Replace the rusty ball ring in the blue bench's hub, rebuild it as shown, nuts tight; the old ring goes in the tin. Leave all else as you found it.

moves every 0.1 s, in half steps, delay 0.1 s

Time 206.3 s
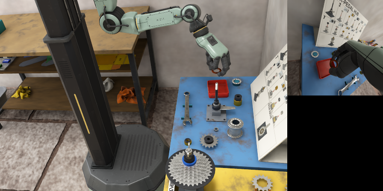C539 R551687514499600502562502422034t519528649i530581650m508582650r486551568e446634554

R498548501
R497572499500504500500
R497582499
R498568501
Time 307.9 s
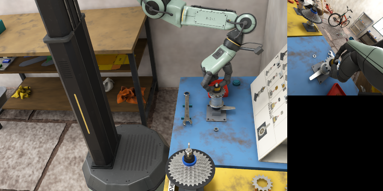C539 R543684477496600498406496467010t524535629i525575631m508554575r487552567e496612529

R501502497500498500500t502514494i501486493
R501502497500494500500t500503499i500496499
R501502497500488500500t500499500i501500500
R501500497500482500500i501501500
R499502498500470500500t500499500
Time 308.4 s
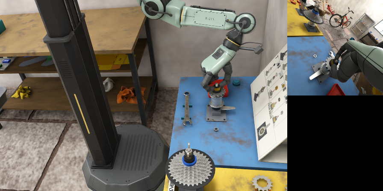C539 R543684477496600498407496463011t524535629i525576631m508554575r487552567e495613530

R499502498500458500500t500499500i500501500
R499500498501444502500t500495501i499503500
R499502498500432500500t500494501i500504499
R497502499500428500500t500495499
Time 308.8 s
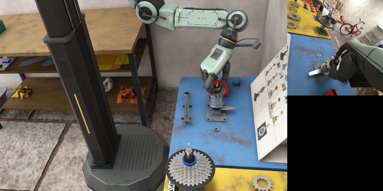C539 R543684476497600498428496431016t524531630i525579631m508554575r487552567e483622537

R497500499500426500500t499500499i499503500m500499505r500498504
R499500498499426498500t498503499i498501500m500499507r500497507
R499500498499428498500m500501508r500497509
R499500498497428499500m500500507r500498507
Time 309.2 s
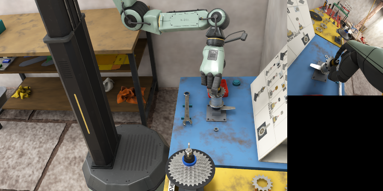C539 R543684476498600497469497405019t523529629i524582631m508553580r487550571e470628542

R499500498499428498500m500500507r500500505
R499500498499432498500r500500503
R501500497499436498500
R502502499499440498500r500500501
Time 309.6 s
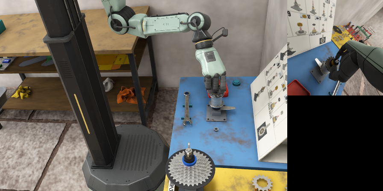C539 R542684475500600496522496403017t522531629i523582630m508553588r487549578e456632547

R502502499501444497500
R501500497502446499500
R501500497500446500500
R502500499499448498500
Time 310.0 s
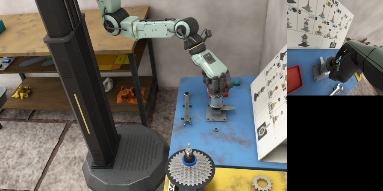C539 R543684475502600497562497421017t522531629i523582630m508553589r487549579e450633548

R500500500501448497500
R502500499502448499500
R502500499500448500500
R502500499500446500500
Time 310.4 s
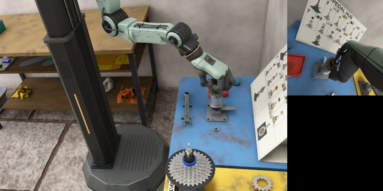C539 R543684475504600498590496456017t522531629i523582630m508553589r487549579e451633544

R502500499502442499500
R502500499502438499500
R502500499500434500500
R502500499501430502500
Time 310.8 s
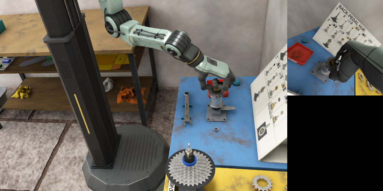C539 R544684475505600499600495494017t522531629i523582630m508553589r487549579e454631537

R503500501501428502500
R503500501501430502500
R501500502501438502500
R501500502501450502500
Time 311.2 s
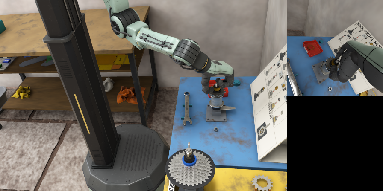C539 R544684475504600501586496551017t522531629i523582630m508553589r487549579e466624520

R501500502501464502500
R500498500501478502500
hold
R498500501500498500500
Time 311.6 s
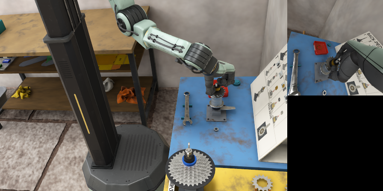C539 R544684475503600503572496570017t522531629i523582630m508553589r487549579e471620516

hold
hold
Rt500502500i500498500
R500500500500502500500t500505500i500495500
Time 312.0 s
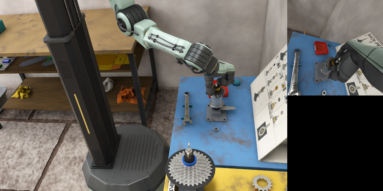C539 R544684475503600503571496570017t522531629i523581630m508553589r487549579e471620515

R500500500500504500500
R500500500500508500500t500502500i501495500
R501500502500514500500t500498500i500499500
R501500502500522500500t501506497i501493497m500499499r500500499
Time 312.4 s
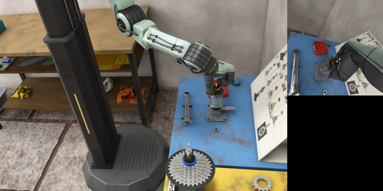C539 R544684475503600503574496567012t522534629i524577631m508553589r487549579e470621516

R500500500500534500500t502515493i503486492m500500496r500500496
R497502499500546500500t503521490i504481489
R497500499500554500500t503520491m500500496r500500496
R498500501500558500500t503521491i503480491m500500496r500500497
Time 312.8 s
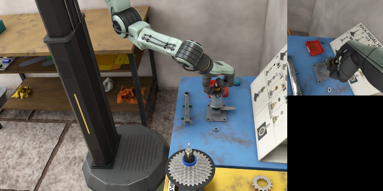C539 R544684475503600502590496543010t522535628i525576630m508553585r487549576e465625522

R498500501499562498500i502480490m500500496r500500497
R498500501499562498500m500500496r500501497
R498500501500558500500m500500496r500501497
R500500500500550500500
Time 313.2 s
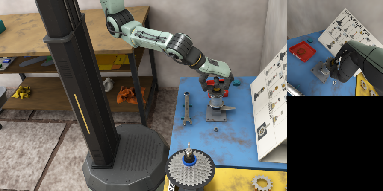C539 R544684475504600500600496493010t521535629i523576630m508553580r487549572e455631537

R500500500497536499500m500500497r500501497
R500500500497524499500
Rm500501498r500501498
R500500500r500501498
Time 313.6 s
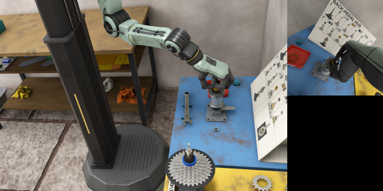C539 R543684475504600499596496474010t521535629i524575630m508553577r487550569e452632541

hold
hold
R500500500500510500500
R500500500500522500500
R500500500500536500500
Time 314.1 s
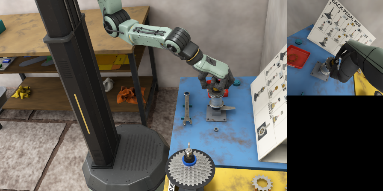C539 R543684475504600499596496471010t521535629i524575630m508554576r487551567e452633542

R498500501500546500500
R498500501500550500500
R498500501500552500500t506521489
R498500501500554500500
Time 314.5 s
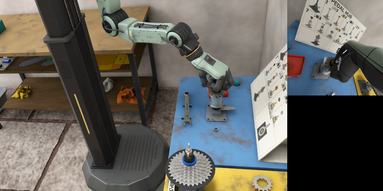C539 R543684475503600498582496442010t520536629i524575630m508554576r487551567e449633546

R498500501500554500500
R499500503500552500500
R501500502500552500500
R501500502500550500500
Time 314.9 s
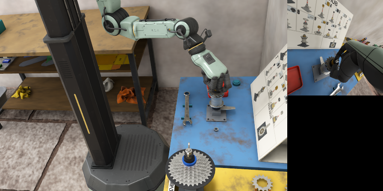C539 R543684475502600497548496413010t521536628i524575630m508554576r487551567e451633548

R501500502500538500500
R500500500500524500500
hold
R500500500500504500500
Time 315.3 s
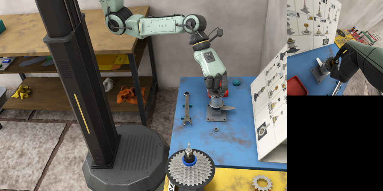C539 R543684475502600496527496404010t520536628i524575630m508554576r487551567e454633547

hold
hold
R500500500501510502500
R500500500501522502500
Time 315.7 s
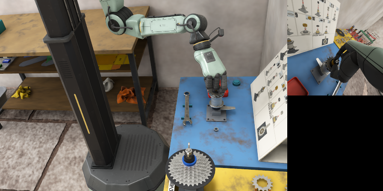C539 R543684475501600496525496403010t520536628i524575630m508554576r487551567e455633547

R498500501500536500500
R498500501500548500500
R499500503500558500500
R499500503502564499500t509521490
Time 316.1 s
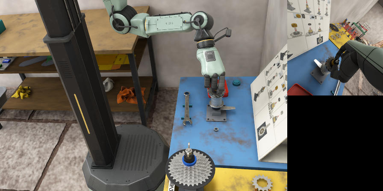C539 R543684475500600495496495400010t519536628i525575631m508554576r487551567e463631545

R499500503502568499500
R497502504501568502500
R497502504501560502500
R497500504503552501500
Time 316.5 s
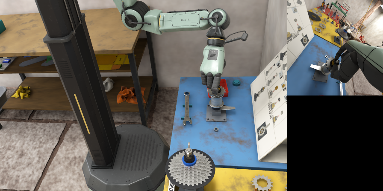C539 R543684476498600496449495414010t518536629i525575631m508554576r487551567e478625540

R497500504502540499500
R496500504500528500500
hold
R494502505503506501500t512521489
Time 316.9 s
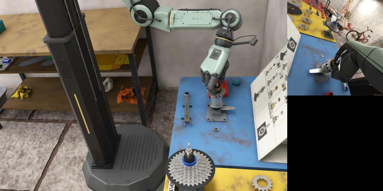C539 R543684476498600496431495428010t517536629i525575631m508554576r487551567e483622537

hold
hold
Rt507511495i500490495
Rt499500500i500499500
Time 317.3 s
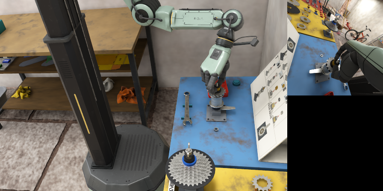C539 R543684476497600496430495429010t517536629i525576631m508554576r487551567e484621537

Rt499499500i500501500
R498500501
Rt500499500i500501500
Rt500498500i500501500
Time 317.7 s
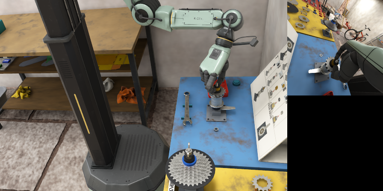C539 R542684476497600497429495430012t517534629i525577631m508554576r487551567e484621536

Rt500494501i500505499m500500501r500500501
Rt502492500i498508499m500499506r500498506
Rt504495500i498506500m500500507
Rt504500499m500500507r500499506
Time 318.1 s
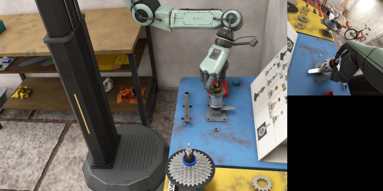C539 R542684476497600497429496430022t519527629i524584630m508553581r487550572e484621536

R500494500500492500500i499500500m500500507r500499507
R500482500500478500500m500499506r500499506
R501468502500462500500t501500500
R498456501499448498500t501500500r500500502
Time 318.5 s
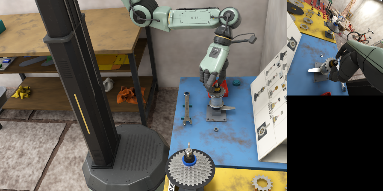C539 R543680476497600497441496419020t521529628i523584630m508552589r487548579e479624539

R498454501500446500500
R498464501500458500500m499500501
R500478500500474500500
hold
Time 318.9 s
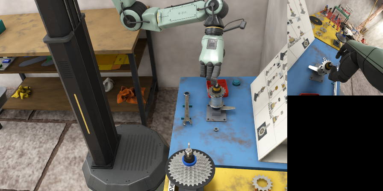C539 R542672476499600496468496405020t522529628i523584630m508552589r487549580e471628542

hold
hold
hold
Rt500499502i500501503m500500501
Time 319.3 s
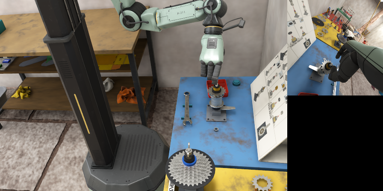C539 R542672476499600496470496405020t522529628i523584630m507552590r487549580e470628542

Rt501493510i500509512m500501513
Rt501479519i501525519m499517540
Rt501466518i504535515m499543555
Rt498467509i507529506m501567545
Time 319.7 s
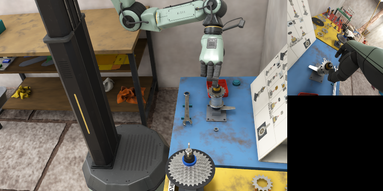C539 R542672476499600496470496405046t523516644i523603648m507558618r487549580e470628542

Rt497480501i507514500m502552520
Rt497491498i505505499m502533503
Rm501513499
hold
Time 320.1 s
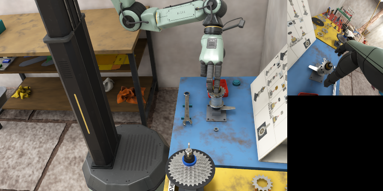C539 R542672476499600496470496405115t520488648i531625649m508621650r487549580e470628542

R500500500499498498500t499501500i500499500m500498500
R496502497499492494500t499505501i500496501m500493500
R491506491498484487500t500508501i500493500m500490500
R486508485496472479500t500510501i500493499m500489500
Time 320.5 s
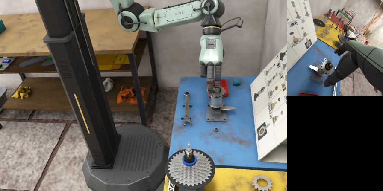C539 R542672476502600496474497403109t519491648i530619651m508620650r487549580e468629543

R481510485495464471500t500511500i500493499m500489500
R479510484497462468500t500511500i500493499m500489500
R479510481500462469500t500510500i500492500m500489500
R483510479502464468500t500510500i500490500m500489500
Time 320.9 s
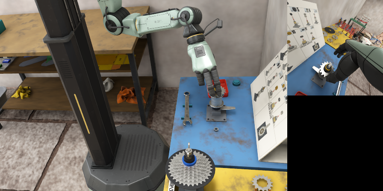C539 R539675472526597499504498400082t520506649i530608650m508604650r487549580e448634550

R484512481503466470500t500511500i500489500m500489500
R484510481505468473500t500510500i500489500m500495500
R487508482506472477500t500508500i500495500m500495500
R487508482506474477500t500507499i500496500m500495499r500500499
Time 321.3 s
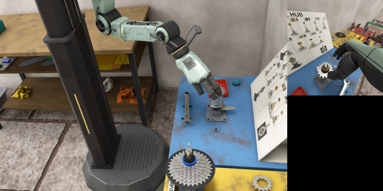C539 R536677468543589512528499404059t520517649i530596650m508595650r487549580e441634553

R487510482507474479500t500498500i500499500m500498500r500499500
R488510481508474480500t500499500i500496500r500500501
R491508482510474479500t500506500i500496500m500497500r500500499
R488512481513470480500t499500500i500499500m500501500r500501500
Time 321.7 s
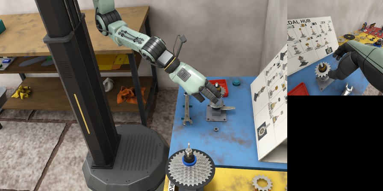C539 R534678465553580527547499411054t520519649i530593650m508592650r487548580e443634549

R488512479514468479500t500501500i500499500m500501500
R489512479516468479500m500502500r500500501
R491512482517468480500
R495512485516472483500
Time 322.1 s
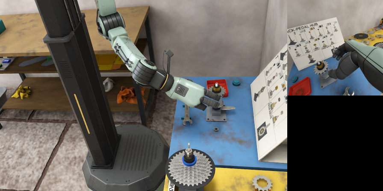C539 R532681462555567549567500426053t519520649i530592650m508593650r487549580e447631533

R503520496513476487500
R516530514511480490500
R530540534506488495500
R539548547504494498500
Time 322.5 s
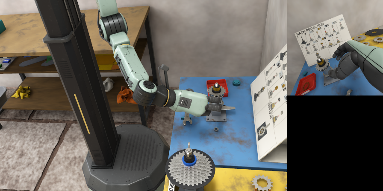C539 R534685464553558562577499436053t519520649i530592650m508592650r487549580e450628522

R536542545
R526530534
R519522524
R513516518
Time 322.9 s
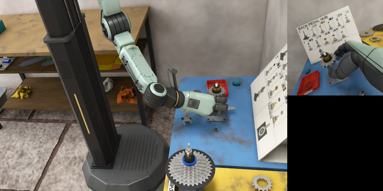C539 R542694473552557564578500437053t519520649i530592650m508592650r487549580e454628523

R507508510
hold
hold
R500500500
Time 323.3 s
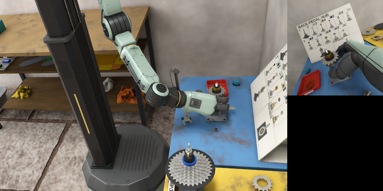C539 R542695474552557563578500437053t519520649i530592650m508592650r487549580e454628524

Rt500502500i500498500m500499500
Rt500505500i500495500m500495500
Rt500505500i500495500
Rt500505500i500494500m500495500
Rt500504500i500494500m500495500
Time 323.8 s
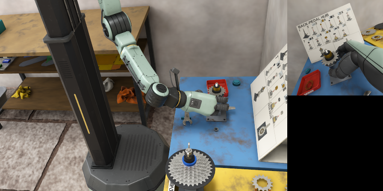C539 R543695474552557563578500437044t520524649i530587650m508588650r487549580e454628524

Rt500504500i500494500m500495500
Rt500499500i500494500m500495500
Rt500506499i500496499m500498499r500500499
Rt502523494i499489497m499492497r500500497
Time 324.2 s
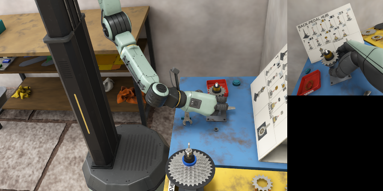C539 R543695474552557563578500437039t519525649i531582651m508583650r487549580e454628524

Rt504539487i498483494m499486494r500500496
Rt504542484i498480493m499483493
Rt505542485i497478493m499482493r500500497
Rr500500497
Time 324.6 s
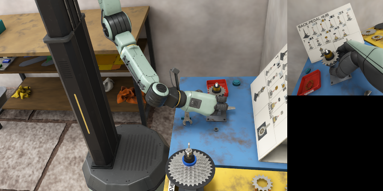C539 R543695475552557563578500437034t519529648i531582650m508582649r487549576e454628524

R501500497500502500500r500500497
R499500498500504500500r500500497
R499500498500508500500r500501497
R497500499500514500500
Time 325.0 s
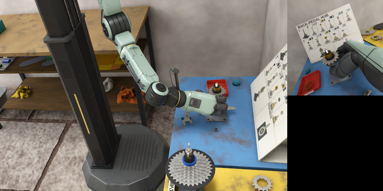C539 R543695475553558562576500435034t519529648i530581650m507582649r487549572e453629526

R496500500500522500500t505542484r500501497
R496500500500530500500
R495500503500536500500
R492502502500540500500t506541485m500481493r500501498
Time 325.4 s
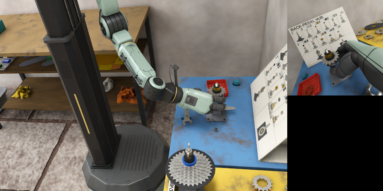C539 R542695475564558550562500421034t518529648i530582650m507582649r487550569e448632538

R492502502500542500500
R492502502499542498500
R493500504499540498500
R493502504502540499500
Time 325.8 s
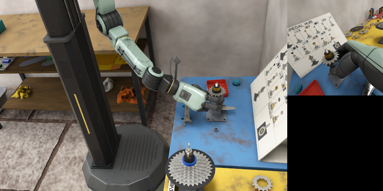C539 R542695475576558530536500407034t518530648i531582650m509583650r487551567e441634552

R493502504502534499500
R494502501499528498500
R494502501499524498500t507540485i497476492m498480491r500501500
R494502501500524500500
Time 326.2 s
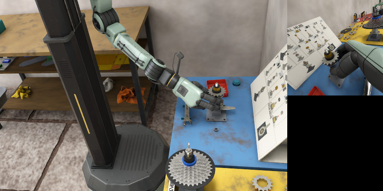C539 R542695475580558516519501402034t518530648i531582650m509583650r487551567e437634557

R494502501500520500500
R493502499499514498500
R493502499499512498500t509539485
R493502499498514501500
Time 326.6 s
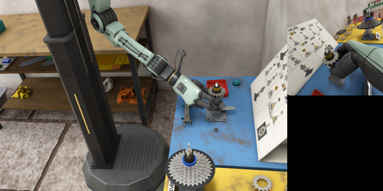C539 R542695476582557507508501400034t517530648i531582650m508583650r487552567e435634559

R493502499498512501500
R493502499499512498500
R493502499499512498500
R493502499500512500500
